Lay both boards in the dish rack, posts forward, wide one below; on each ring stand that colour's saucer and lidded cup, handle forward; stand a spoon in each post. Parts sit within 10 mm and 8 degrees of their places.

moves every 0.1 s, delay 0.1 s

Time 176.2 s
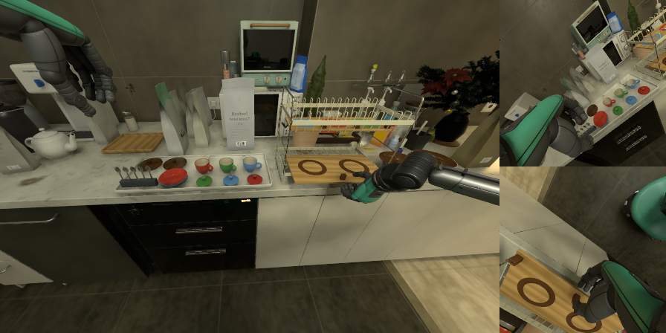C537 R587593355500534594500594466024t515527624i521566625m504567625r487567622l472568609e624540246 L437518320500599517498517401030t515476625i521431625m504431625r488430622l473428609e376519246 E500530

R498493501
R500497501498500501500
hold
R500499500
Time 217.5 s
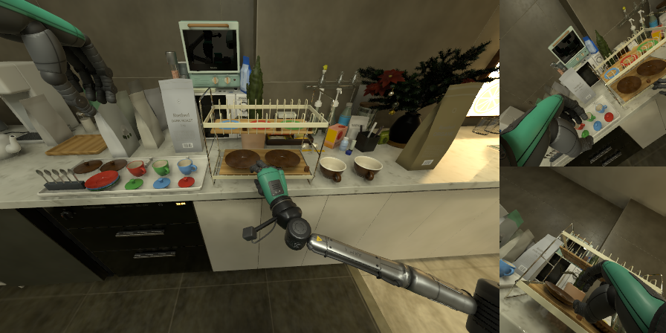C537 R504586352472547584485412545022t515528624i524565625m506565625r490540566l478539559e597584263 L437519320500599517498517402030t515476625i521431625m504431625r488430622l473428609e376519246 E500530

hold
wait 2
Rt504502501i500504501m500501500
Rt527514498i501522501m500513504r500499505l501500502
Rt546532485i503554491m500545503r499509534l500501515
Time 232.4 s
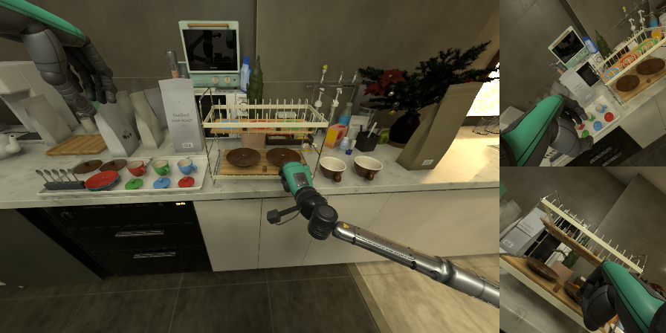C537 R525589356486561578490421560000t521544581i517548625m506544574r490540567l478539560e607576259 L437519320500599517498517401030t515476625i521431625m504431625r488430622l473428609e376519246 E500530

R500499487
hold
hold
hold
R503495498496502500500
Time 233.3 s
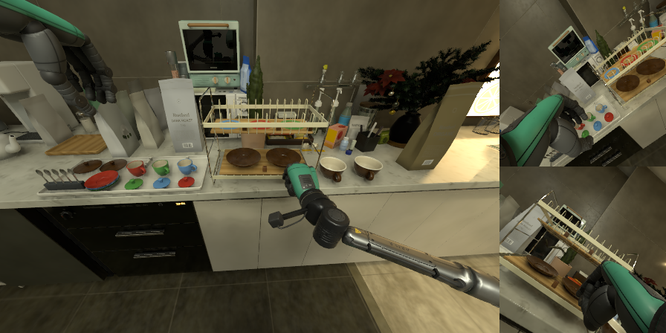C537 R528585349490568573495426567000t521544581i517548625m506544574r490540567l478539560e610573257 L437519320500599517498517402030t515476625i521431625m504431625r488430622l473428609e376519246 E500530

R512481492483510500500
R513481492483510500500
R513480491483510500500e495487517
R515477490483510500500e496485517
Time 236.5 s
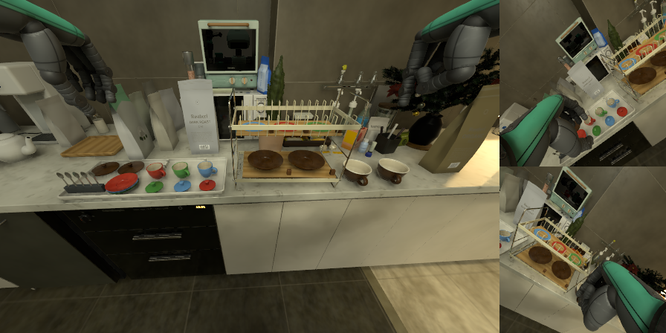C537 R562519319500598517501483598000t521544581i517548625m506544574r490540567l478539560e620533258 L437518320500598517498517402030t515476625i521431625m504431625r488430622l473428609e378519246 E500530

B515567503
B516570503
B516573503
B517574503
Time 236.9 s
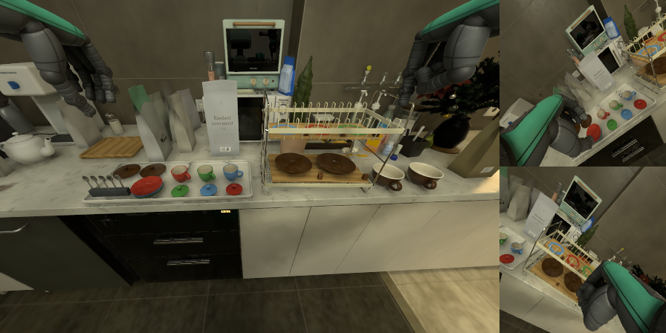C537 R562519319500598517501483598000t521544581i517548625m506544574r490540567l478539560e622533258 L437518320500599517498517402030t515476625i521431625m504431625r488430622l473428609e379519245 E500530

B517575503
B517576503
B517575503
B517574503
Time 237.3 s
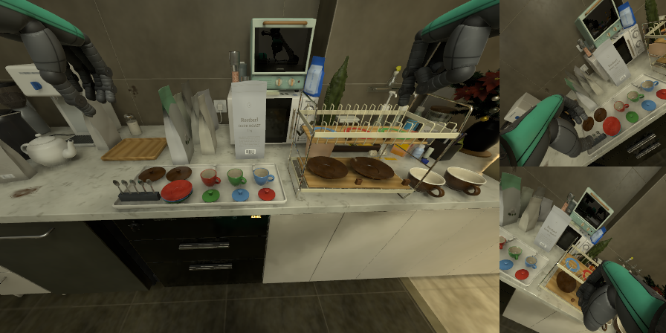C537 R562519319500598517501483598000t521544581i517548625m506544574r490540567l478539560e622533258 L437519320500599517498517401030t515476625i521431625m504431625r488430622l473428609e379519245 E500530

B516571503
B515568502
B515563502
B514558502
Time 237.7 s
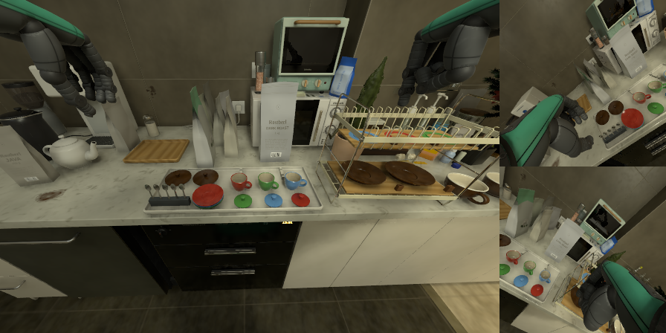C537 R562519319500599517501483598000t521544581i517548625m506544574r490540567l478539560e622533258 L437519320500599517498517401030t515476625i521431625m504431625r488430622l473428609e379519245 E500530

B512553502
B510547502
B509540502
B507532502
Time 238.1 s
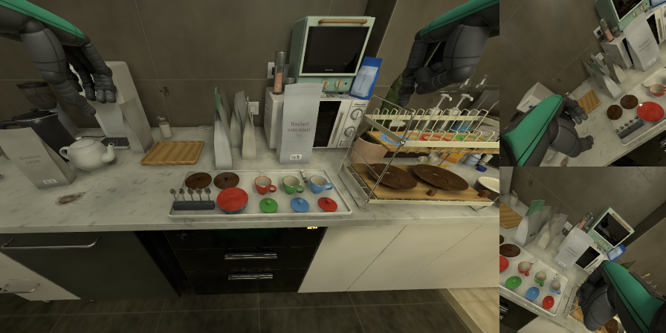C537 R562519319500599517501483599000t521544581i517548625m506544574r490540567l478539560e621533258 L437519320500599517498517401030t515476625i521431625m504431625r488430622l473428609e378519245 E500530

B506525501
B504517500
B502509500
hold
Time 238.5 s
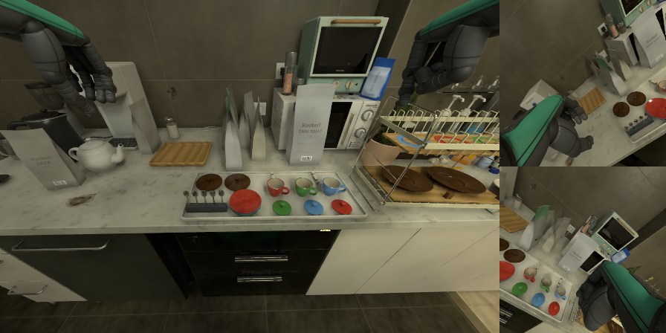C537 R562519319501599517501483599000t521544581i517548625m506544574r490540567l478539560e619533259 L437519320500599517498517401030t515476625i521431625m504431625r488430622l473428609e376519246 E500530

hold
hold
hold
hold
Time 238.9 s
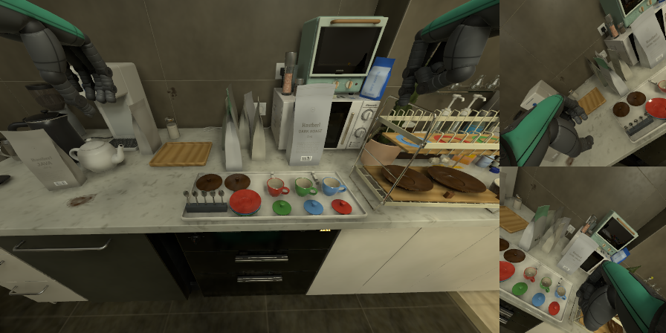C537 R562519319500598517501483598000t521544581i517548625m506544574r490540567l478539560e618533259 L437518320500598517498517402030t515476625i521431625m504431625r488430622l473428609e375519246 E500530

hold
hold
hold
hold
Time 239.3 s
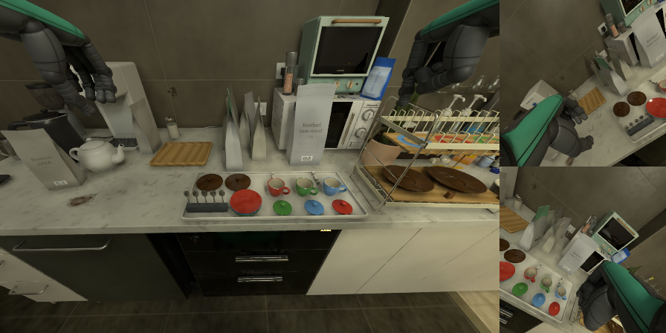C537 R562519319500598517501483598000t521544581i517548625m506544574r490540567l478539560e618533259 L437519320500599517498517401030t515476625i521431625m504431625r488430622l473428609e376519246 E500530

Lt500501500i500497501m500499500
Lt500509501i500488502m500493501r500506497l500502500
Lt500522501i501475501m500481502r501520484l503516494
Lt500531499i502473499m501470501r502529464l506531477
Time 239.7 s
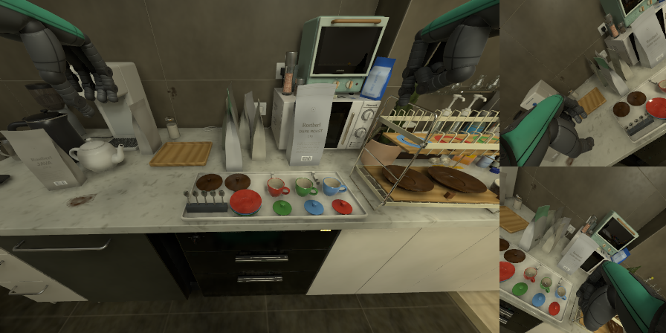C537 R562519319500598517501483598000t521544581i517548625m506544574r490540567l478539560e618533259 L437519320500599517498517401043t515481626i522422627m504426626r488435620l473430609e376519246 E500530

Lt500526497i502477497m502472499r502520456l506528460
Lm502482498r501508467l502514460
Lr500500482l501502478
Lr500500493
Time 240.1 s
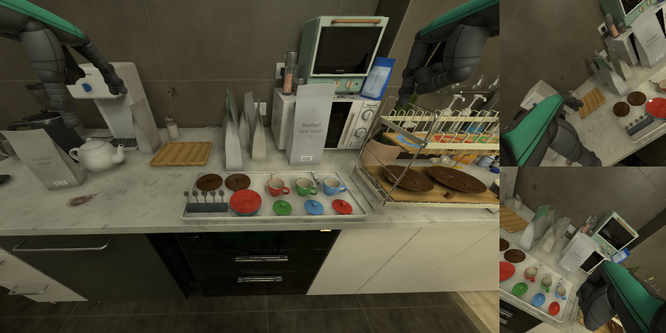C537 R562519319500598517501483598000t521544581i517548625m506544574r490540567l478539560e618533259 L437519320500599517498517402096t515511623i524395624m506395626r490460572l479462565e376519246 E500530

Lr500499497l500500498
Lr500500498l500500498
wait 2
Ll500499499
hold
Lt500498501i500502501m500501500
L506507502t500489501i500509501m500506499
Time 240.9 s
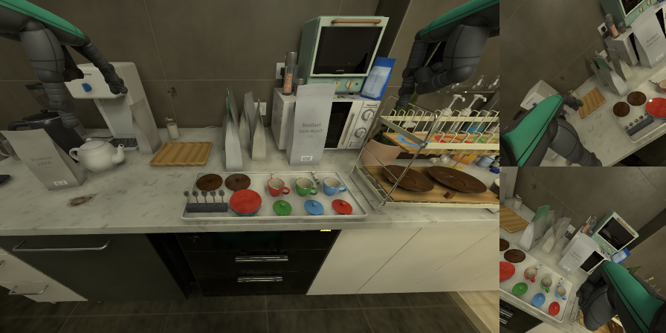C537 R562519319500598517501483598000t521544581i517548625m506544574r490540567l478539560e618533259 L437519320500599517498517401096t515512623i524394624m506394626r490460566l478461560e376519246 E500530

L515518505499500500500t500484501i500514501m500512500
L525530508498500500500t500487500i500512500m500512500
L532538510497500500500t500489500i500510500m500512500
L535542512497500500500t500488500i500511500m500512500
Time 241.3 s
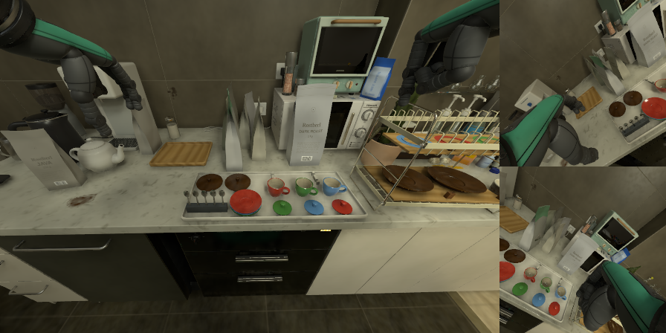C537 R562519319500598517501483598000t521544581i517548625m506544574r490540567l478539560e618533259 L444527323500599515499515401073t515496624i524409626m506406625r490460566l478461560e377519249 E500530

L535543512497500500500t500492500i500511500m500512500
L535543512497500500500t500494500i500504500m500511500e514495526
L535543511497499499500t500497500i500504500m500505500e517492526
L535543511497499499500t500497500e519496529
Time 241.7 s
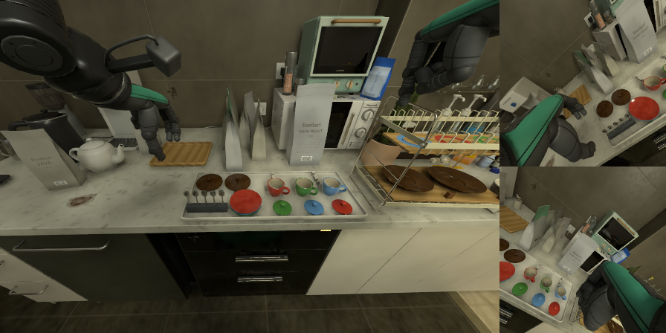C537 R562519319500598517501483598000t521544581i517548625m506544574r490540567l478539560e618533259 L458544327499599511499511401051t515486624i524420626m506421625r490460566l478461560e381517258 E500530

L535543511497500500500t501484497i499511498m500507498r500499498l501500498e521499531
L535543512497500500500t500497500i500503500m500503500r500499500l501500500e525501533
L535542512t500503500i500498500m500499500r500500501e527502532
L535542512498500499500t500508501m500497501l500500501e530506532
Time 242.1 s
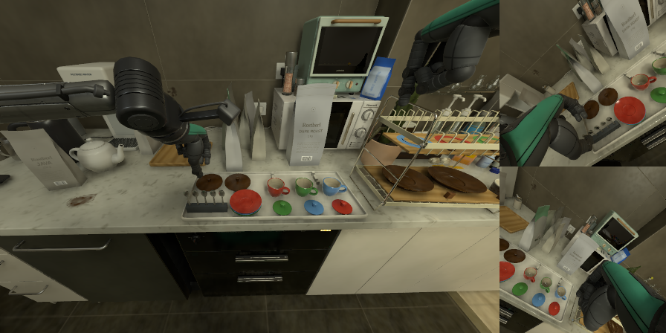C537 R562519319500598517501483598000t521544581i517548625m506544574r490540567l478539560e618533259 L474564332499600506500506400040t515480624i523425625m506424625r490459566l479461560e393516274 E500530

L535542512497500499500e531509531
L534542512497500500500e534510530
L534542511498500500500
L529536510498500499500
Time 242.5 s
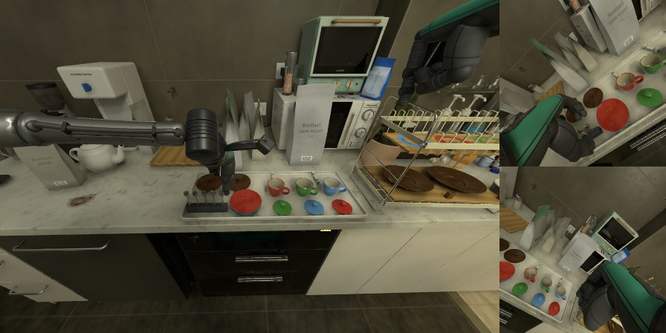C537 R562519319500598517501483598000t521544581i517548625m506544574r490540567l478539560e618533259 L486579336499600502500502400046t515484624i523423625m506423625r490460566l479461560e403519283 E500530

L523528507
L513516505
L505507502500499500500
hold
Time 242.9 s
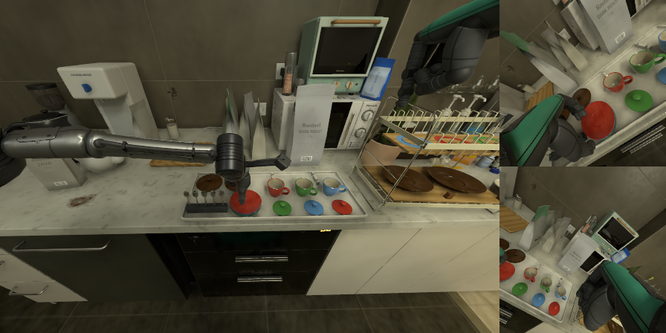C537 R562519319500598517501483598000t521544581i517548625m506544574r490540567l478539560e618533259 L494590339500600500500500400046t515484624i523423625m506423625r490460566l479461560e413524291 E500530

L500499499500500500500
hold
hold
L500501501499500500500
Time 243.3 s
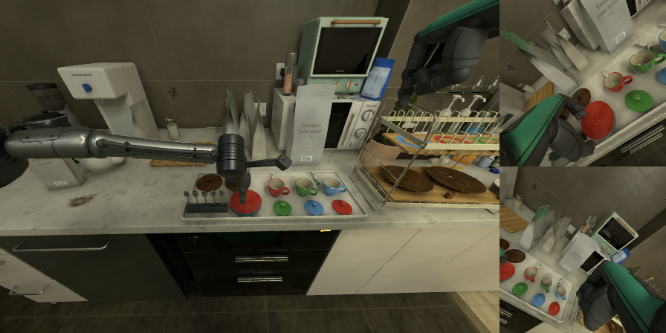C537 R562519319500598517501483598000t521544581i517548625m506544574r490540567l478539560e618533259 L494589339500600500500500400046t515484624i523423625m506423625r490460566l479461560e413524291 E500530

L502511503495500500500
L505523505491500500500
L506532505490500500500e513513508
L506533505492500500500e512513507
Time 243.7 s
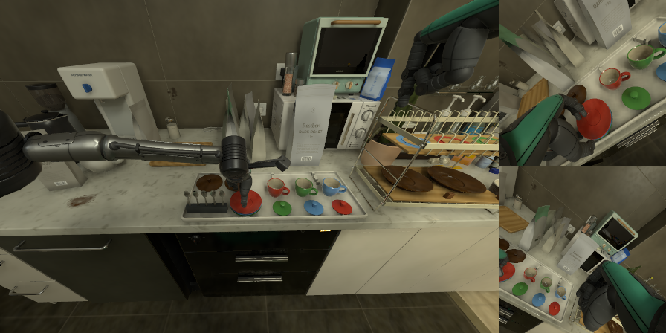C537 R562519319500598517501483598000t521544581i517548625m506544574r490540567l478539560e618533259 L496595340500600492500492400046t515484624i523423625m506423625r490460566l479461560e415527292 E500530

L503528503495500500500e508512505
L501522500e504511503
L500512499
hold
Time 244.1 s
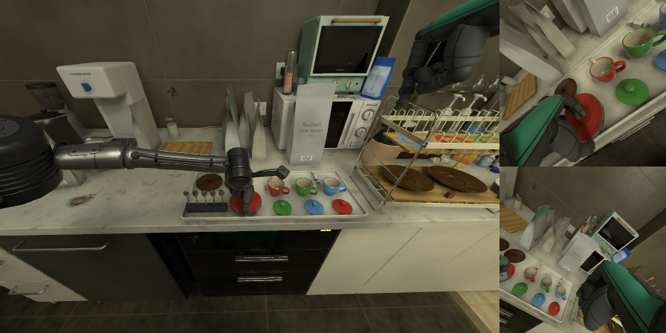C537 R562519318500599517501483598000t521544581i517548625m506544574r490540567l478539560e618533259 L497606341500599485500485401046t515484624i523423625m506423625r490460566l479461560e419531294 E500530

hold
L500499500
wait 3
L500501500
L500503500
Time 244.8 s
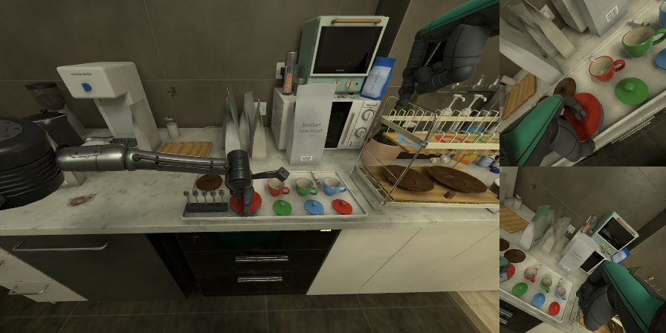C537 R562519318500598517501483598000t521544581i517548625m506544574r490540567l478539560e618533259 L497606341500599486500486401046t515484624i523423625m506423625r490460566l479461560e419532294 E500530

L500504500
L500503500
L500503500
L500504499
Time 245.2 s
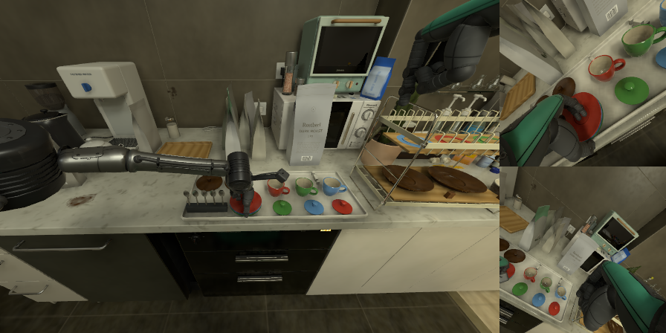C537 R562519318500598517501483598000t521544581i517548625m506544574r490540567l478539560e618533259 L497607341500599486500486401046t515484624i523423625m506423625r490460566l479461560e419532294 E500530

L500499499i501499500
Lm500499500
hold
hold
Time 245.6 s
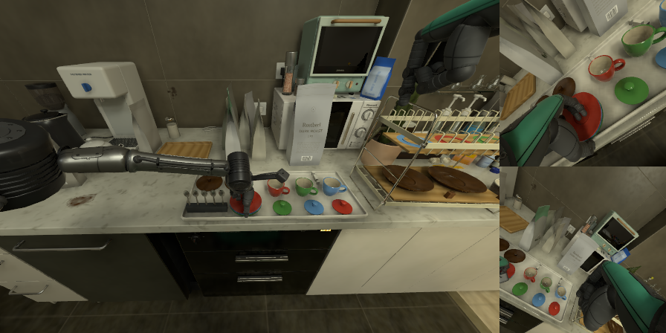C537 R562519318500598517501483598000t521544581i517548625m506544574r490540567l478539560e618533259 L497607341500599486500486401047t515484624i524422625m506423625r490460566l479461560e419532294 E500530

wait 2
L500500495
L500500489
L500500486
L500500486501500500500
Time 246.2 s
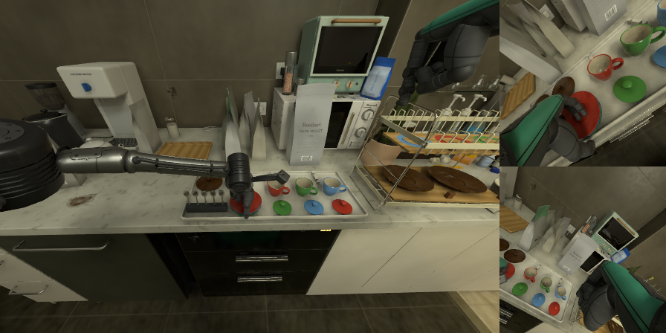C537 R562519318500598517501483598000t521544581i517548625m506544574r490540567l478539560e618533259 L497607339500599486500486401047t515484624i524422625m506422625r490460566l479461560e418532294 E500530

L499499486i499501500
L499498486
L500497486m500501500
L501497487i500502500
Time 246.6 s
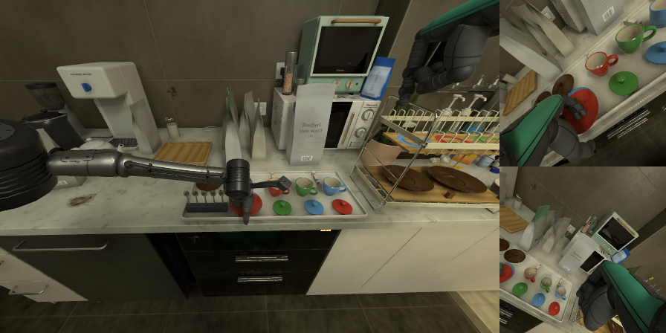C537 R562519318500598517501483598000t521544581i517548625m506544574r490540567l478539560e618533259 L497607334500599487500487401048t515484624i524422625m506421625r490460566l479461560e417532293 E500530

L500497492i500502501m500502500
hold
hold
L500500500i500501500
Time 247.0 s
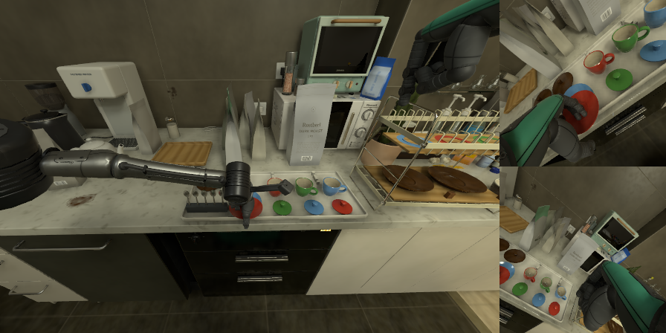C537 R562519318500598517501483598000t521544581i517548625m506544574r490540567l478539560e618533259 L497606330500599487500487401047t515484624i523423626m506422625r490460566l479461560e416532293 E500530

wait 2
Li500500499
L501500500
hold
Li501500500
L500500499
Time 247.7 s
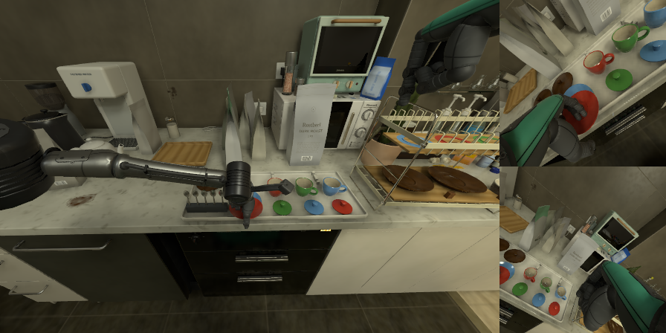C537 R562519318500598517501483598000t521544581i517548625m506544574r490540567l478539560e618533259 L497606330500599487500487401046t515484624i523423625m506423625r490460566l479461560e416532293 E500530

Lm500499500
hold
hold
L500493500
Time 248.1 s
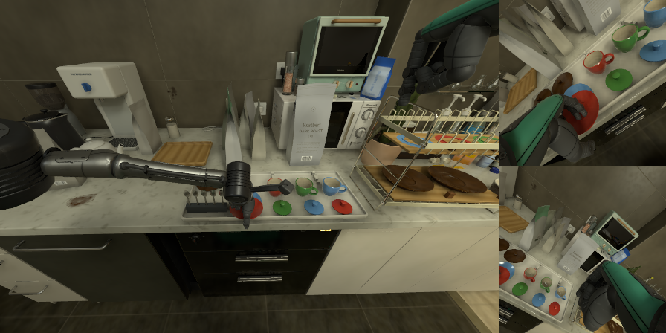C537 R562519318500598517501483598000t521544581i517548625m506544574r490540567l478539560e618533259 L497606330500599487500487401047t515484624i524423625m506423625r490460566l479461560e416532293 E500530

L500485500e498489498
L500482500
L500485500i499500500
L500492499
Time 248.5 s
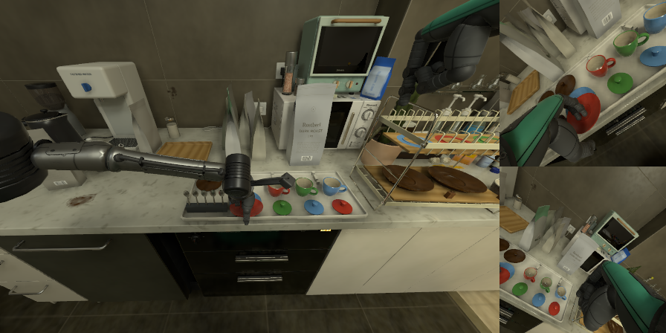C537 R562519318500598517501483598000t521544581i517548625m506544574r490540567l478539560e618533259 L497601330500599487500487401047t515484624i524423625m506422625r490460566l479461560e416529293 E500530

hold
hold
hold
L500499500
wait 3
L500499498505500499500t500498500i500502500m500503500
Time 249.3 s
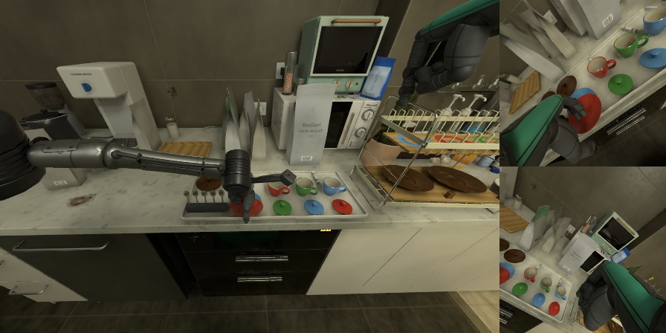C537 R562519318500598517501483598000t521544581i517548625m506544574r490540567l478539560e618533259 L497599330500599487500487401047t515484624i523423625m506422625r490460566l479461560e416528292 E500530

L500498496510500500500t500495500i500505500m500505500
L500497494515500500500m500505500
L500497493518500500500t500496500i500505500m500505500
L500497492520500500500t500496500i500504500m500505500
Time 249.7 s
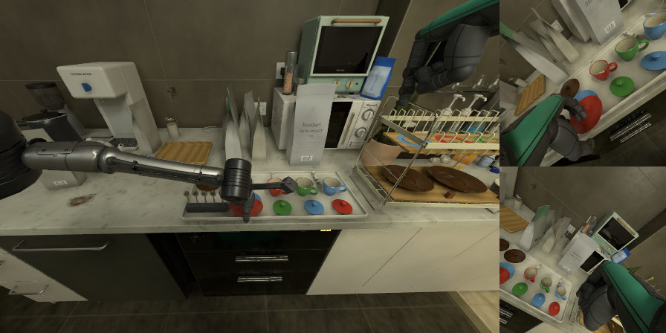C537 R562519318500598517501483598000t521544581i517548625m506544574r490540567l478539560e618533259 L497599329500600498500498400039t515480624i523427625m506427625r490460566l479461560e415527292 E500530

L501497491520500500500i500503500e507497502
L501497492520500500500t500496500
L500497492520499500500t500492498i500504499m500504498r500500499l500500499
L500499491519499500500t500499500i500501500m500501500
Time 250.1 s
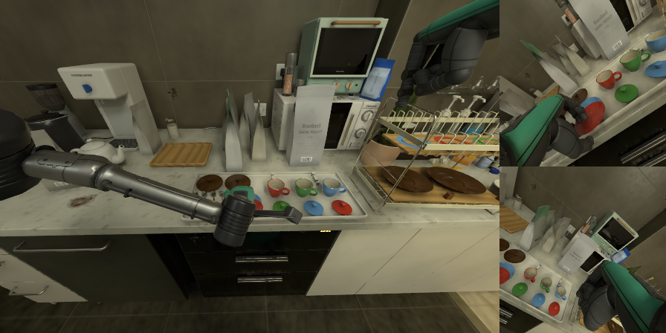C537 R562519319500598517501483598000t521544581i517548625m506544574r490540567l478539560e618533259 L497598328500597526500526403030t515476624i523431625m506431625r490460566l479461560e417528293 E500530

L500497493520500500500t500495499i500502499m500503499e517503507
L500498493520500501500t501488497i499506499m500506498r500500497l500500498
L501499493520500501500t500502501i500499501m500498501r500500501l501500500
L501501495519500500500
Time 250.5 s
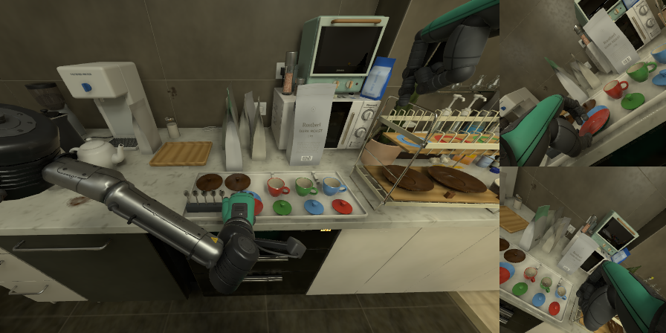C537 R562519318500599517501483599000t521544581i517548625m506544574r490540567l478539560e618533259 L497596325500586551501551414018t516468623i523435624m506436624r490460565l478461559e423528295 E500530

L500507497518500500500i501496501r500500502l500500501
L500517505512500500500e518514505
L500525513e513514503
L500524517
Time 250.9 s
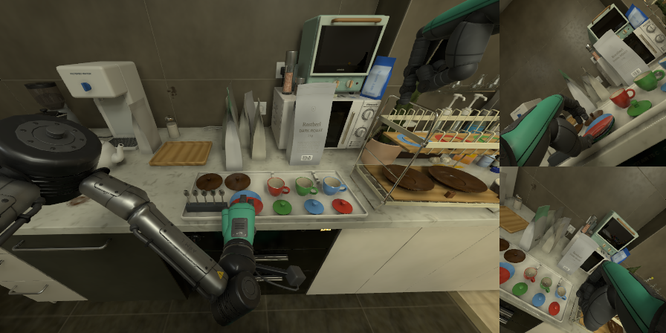C537 R562519318500598517501483598000t521544581i517548625m506544574r490540567l478539560e618533259 L497599326500571571501571429028t515474625i524432626m506432626r490460566l478461559e433535298 E500530

L500518514
L500508508
hold
hold
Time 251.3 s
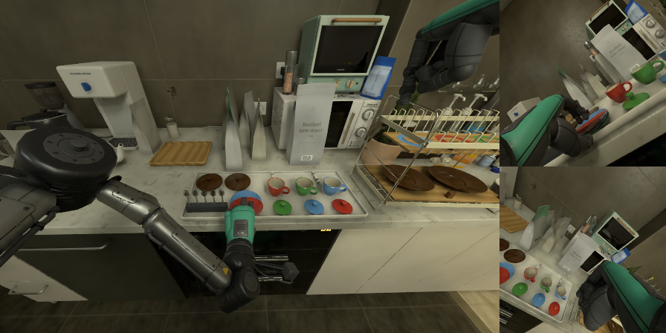C537 R562519318500599517501483598000t521544581i517548625m506544574r490540567l478539560e618533259 L497606331500571571501571429028t515474625i524432626m506432626r490460566l478461559e433538298 E500530

hold
hold
Lt500494500i500506500m500505500
hold
Lt500494500i500506500m500506500
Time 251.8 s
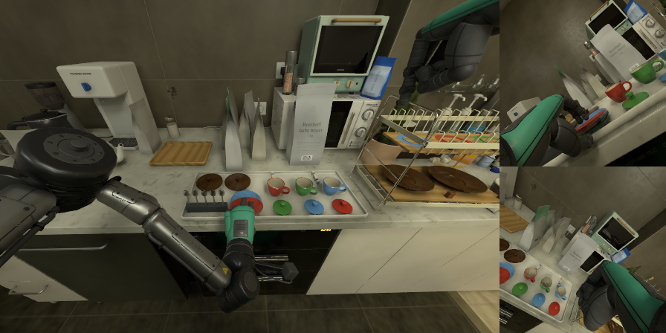C537 R562519318500598517501483598000t521544581i517548625m506544574r490540567l478539560e618533259 L497606331500571570501570429022t515472625i524435626m506434626r490460566l478461559e433538298 E500530

L500500500t500495500i500506500m500506500
Lt500495500i500506500m500506500
Lt500495500i500506500m500506500
Lt500495500i500506500m500506500
